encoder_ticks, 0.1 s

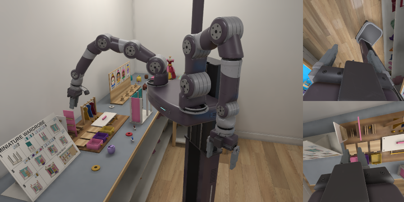R joints 35 58 7 77 2 23 2, 506 -503 262, 22 -14 -97, -63 -78 -3, 26. L joints 95 -2 54 125 1 3 -77, 45 375 289, 0 -1 -100, 33 -94 1, 94. Torso joints 929. Base. Camera 616 983 867, -38 -85 -38, -91 41 -1
2452,2710,2128,2921,2071,2312,2069,26,3130,2026,2659,3476,2063,2082,1173,94,929,0,0,2048

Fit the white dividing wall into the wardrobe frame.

2406,2804,2092,2800,2016,2363,2166,26,3130,2026,2660,3476,2063,2082,1172,94,929,0,0,2048
